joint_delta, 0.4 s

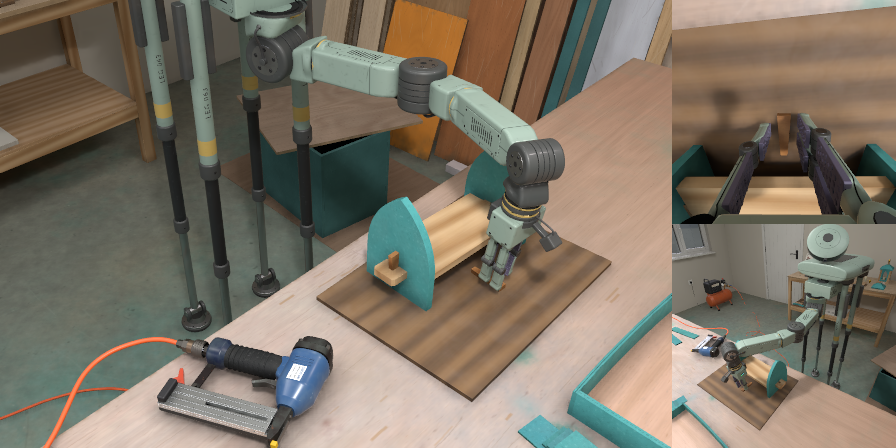R joints -23 92 86 43 89 101 -24, 891 15 47, -12 0 -99, 6 -100 0, 33. Torso joints 608. Base. Camera 1493 -825 884, -64 49 -59, 62 79 0

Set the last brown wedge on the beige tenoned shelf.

R498487505505505486498499 B500500500
